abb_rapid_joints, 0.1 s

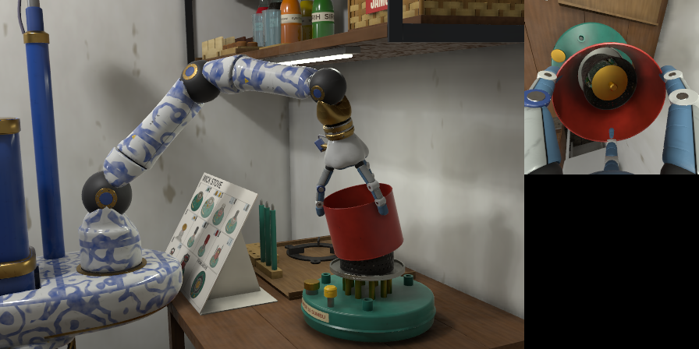R joints 10 38 -52 75 49 76 -40, 532 -321 265, 32 8 -94, 86 -44 26, 142, tips 0 -82 145, 71 39 147, -68 39 147. Torso joints 532. Base. Camera -107 -1376 500, 37 92 -14, 93 -38 -3
MoveAbsJ [10.0,38.2,-52.4,75.1,49.2,76.4,-39.7], vmax, fine, tool0;
g_MoveTo 142.1;
Set_thumb [0.0,-82.1,145.5];
Set_index [70.7,39.4,146.8];
Set_middle [-67.8,39.1,147.1];
Set_torso [532.1];
Set_base [0.0,0.0,0.0];

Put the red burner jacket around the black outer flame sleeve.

MoveAbsJ [11.0,44.4,-52.0,66.5,46.4,81.2,-34.1], vmax, fine, tool0;
g_MoveTo 129.9;
Set_thumb [3.0,-64.1,150.5];
Set_index [43.3,23.5,153.7];
Set_middle [-45.7,29.1,152.1];
